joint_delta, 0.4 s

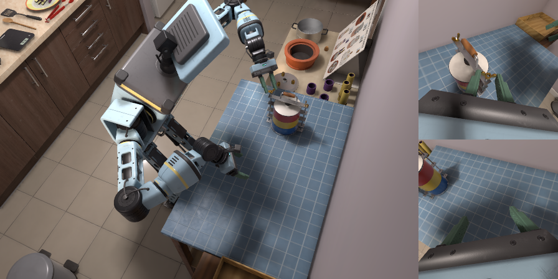R joints 122 62 -84 128 -104 64 35, 504 -193 205, 51 35 -78, 57 -82 1, 92. L joints 130 78 -97 134 -99 38 17, 482 212 219, 57 -58 -58, -72 -70 0, 32. Torso joints 386. Base. Camera 760 -824 1376, -30 49 -82, 91 41 -9

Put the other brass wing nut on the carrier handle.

L497500499500497499499468
